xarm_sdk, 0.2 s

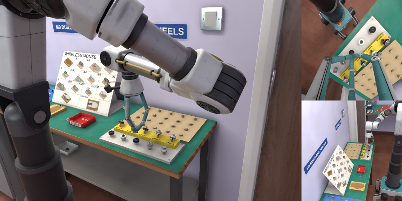R 334 -91 82, 0 0 -100, 97 25 0, 0, tips 0 -4 199, 7 4 199, -6 3 200. Camera -268 -622 545, 73 55 -40, 58 -81 -5
arm.set_servo_cartesian([334.4, -91.4, 82.0, 179.9, 0.2, 104.7])
arm.set_gripper_position(0)
arm.move_thumb(0.0, -3.8, 199.1)
arm.move_index(6.5, 3.9, 199.0)
arm.move_middle(-5.7, 3.5, 199.8)

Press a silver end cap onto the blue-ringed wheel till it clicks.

arm.set_servo_cartesian([334.5, -91.8, 80.2, 179.9, 0.2, 104.7])
arm.set_gripper_position(23)
arm.move_thumb(0.0, 7.1, 195.1)
arm.move_index(-7.4, -4.1, 193.1)
arm.move_middle(9.3, -5.5, 193.4)
